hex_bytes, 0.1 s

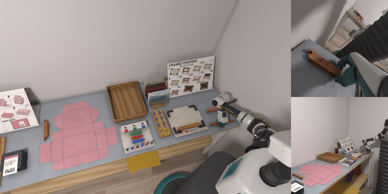R 660 1272 670, -2 100 7, 24 7 -97, 22, tips 15 28 125, 24 64 126, 6 65 126, -10 40 66, -22 39 59. Base. Camera 1292, 5 82 57, 100 -6 0

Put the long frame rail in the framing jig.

800800800800800800F4280E84F7E47F37D27FE7F37D37F1800800800800800800800800800
